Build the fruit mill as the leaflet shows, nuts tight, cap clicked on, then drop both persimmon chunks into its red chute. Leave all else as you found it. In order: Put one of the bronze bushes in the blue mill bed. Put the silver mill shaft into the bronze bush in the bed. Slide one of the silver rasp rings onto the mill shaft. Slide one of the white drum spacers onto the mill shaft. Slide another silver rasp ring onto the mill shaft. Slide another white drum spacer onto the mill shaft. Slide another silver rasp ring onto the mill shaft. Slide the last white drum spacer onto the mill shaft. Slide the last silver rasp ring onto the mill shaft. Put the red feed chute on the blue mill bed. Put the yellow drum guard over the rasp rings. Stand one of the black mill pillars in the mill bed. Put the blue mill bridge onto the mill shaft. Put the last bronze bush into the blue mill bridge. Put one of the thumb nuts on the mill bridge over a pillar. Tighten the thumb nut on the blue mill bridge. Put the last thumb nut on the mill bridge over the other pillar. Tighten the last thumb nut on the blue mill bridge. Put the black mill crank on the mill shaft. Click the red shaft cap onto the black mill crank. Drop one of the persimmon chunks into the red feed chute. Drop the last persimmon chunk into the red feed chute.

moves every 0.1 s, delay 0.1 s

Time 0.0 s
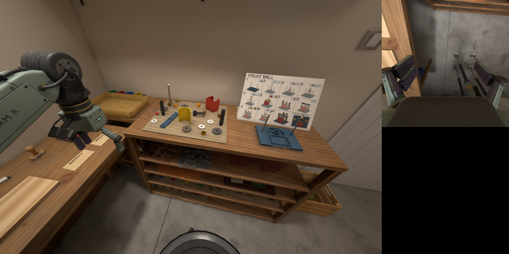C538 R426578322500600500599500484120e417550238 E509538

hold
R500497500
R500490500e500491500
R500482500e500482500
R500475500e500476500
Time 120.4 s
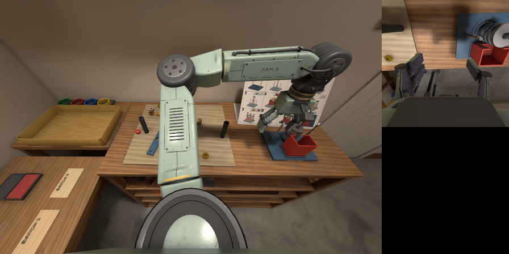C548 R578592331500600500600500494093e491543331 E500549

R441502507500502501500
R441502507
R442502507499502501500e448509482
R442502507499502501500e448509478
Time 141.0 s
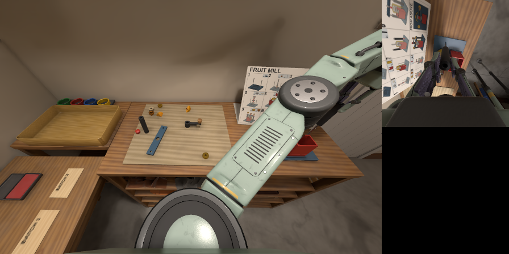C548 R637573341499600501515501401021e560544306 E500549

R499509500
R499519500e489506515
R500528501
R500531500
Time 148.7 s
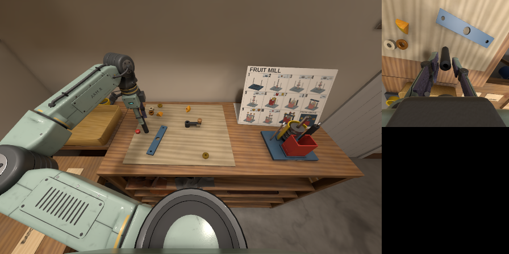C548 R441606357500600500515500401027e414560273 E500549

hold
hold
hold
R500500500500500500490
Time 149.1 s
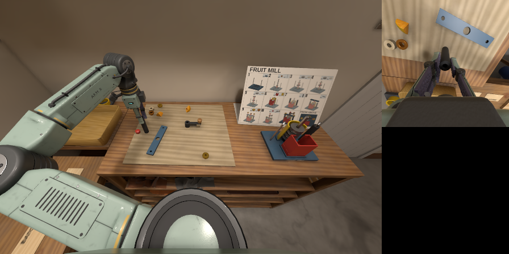C548 R440606357500600500515500401021e414560273 E500549

hold
hold
R505493500
R512485499
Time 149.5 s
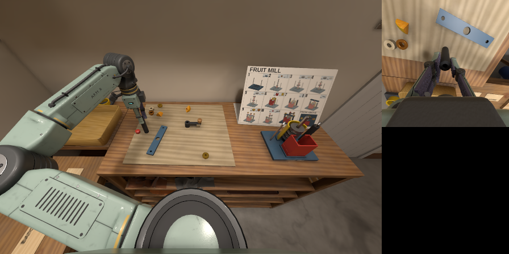C548 R440606357500600500515500401021e414560272 E500549

R526480498
R539481496e506485509
R549482495500500500500e508483512
R552484495e510485516
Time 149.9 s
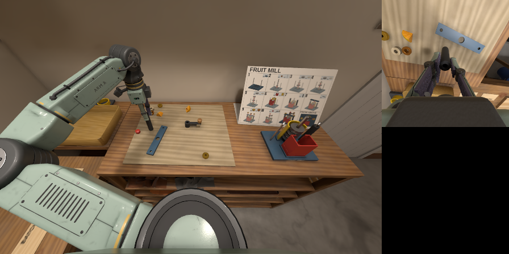C548 R451599357500600500515500401021e416556275 E500549

R554486495e512487520
R554487495e513487522
R555487495e515486523
R554487495e518485524
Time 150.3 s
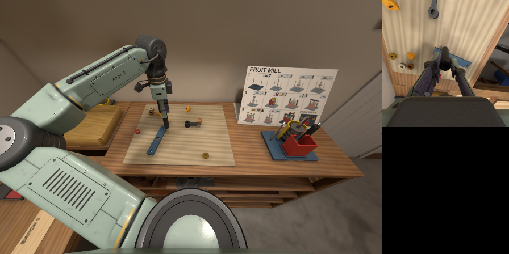C548 R473593354500600500515500401021e421550283 E500549

R555487495e520485525
R555488495e522485526
R556488495e525484527
R555488495e528484527
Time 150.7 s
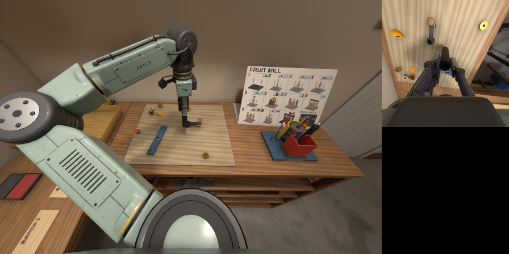C548 R495587352500600500516500401021e429543293 E500549

R555487495e531484526
R554487495e532494530
R554488495e534501533
R554488495
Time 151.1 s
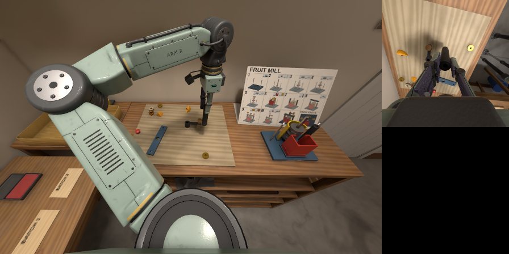C548 R518582350500600500516500401021e442538305 E500549

R554488495
R555487495e543500528
R555488495e545501526
R555489495e547496520
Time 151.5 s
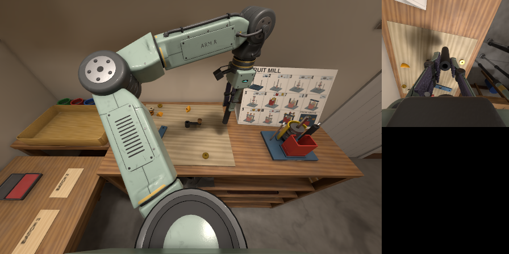C548 R541577348500600500516500401021e459536317 E500549

R555488494e549489514
R555487494e550489510
R554488495e551498511
R554488495e554506512
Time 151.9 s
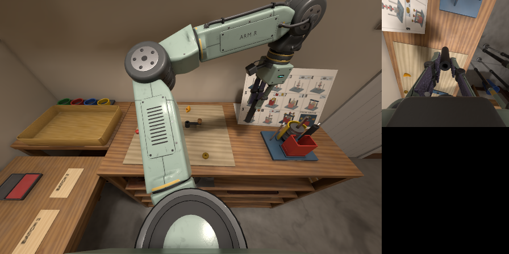C548 R564572345500600500515500401021e480534324 E500549

R554489495e555503507
R554490495e555497500
R551492495e552496496
R544496496e544499495
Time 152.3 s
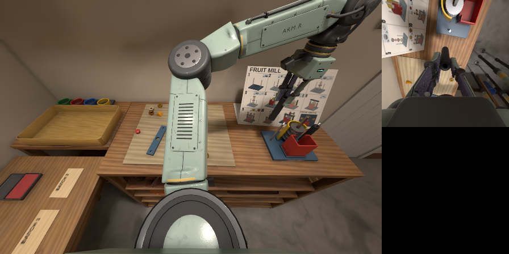C548 R587567343499600499515499401021e503534327 E500549

R528505498e525502497
R510511500
R500510501
hold
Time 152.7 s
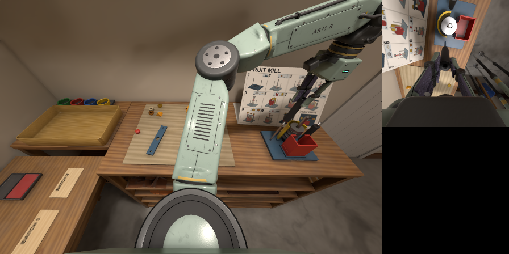C548 R599568342500600500515500401021e515535326 E500549

hold
hold
hold
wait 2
R500501500
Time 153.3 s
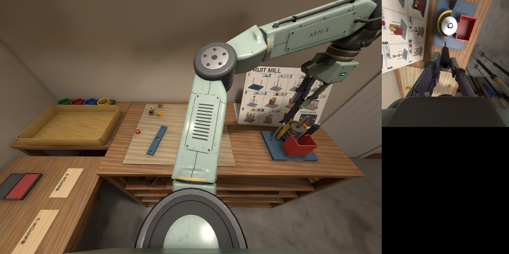C548 R599569342500600500515500401021e514535326 E500549

R500503500500500501500
R500505500
R500506499
R500506499
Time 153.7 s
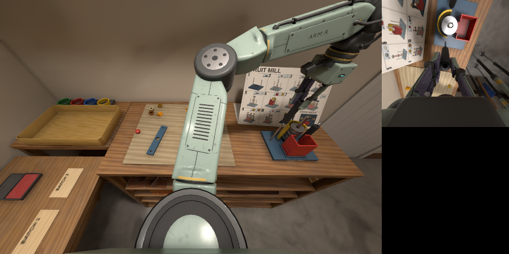C548 R599571342499600500515500401021e514536326 E500549

R500505500
R500504500
hold
hold
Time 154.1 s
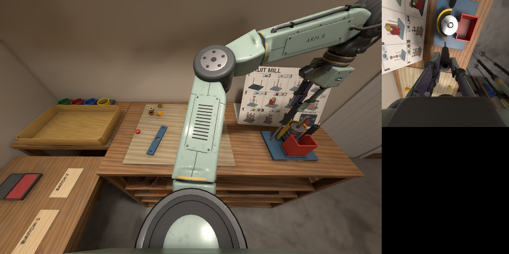C548 R599573342499600500515500401021e514537327 E500549

hold
R500509500
R500519500
R500528501e494511506
R500531500e494511506
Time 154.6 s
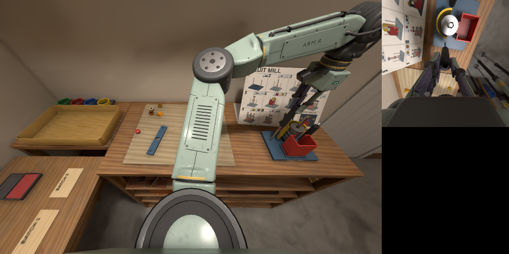C548 R599577342499600500515500401021e513539328 E500549

R500534500e495514507
R500534500e495515507
R499535500e494514506
R499532500
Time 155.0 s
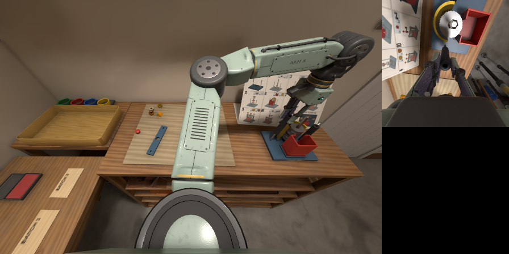C548 R599591342499600500515500401021e511544331 E500549

R500527500
R500520500
R500511500
hold
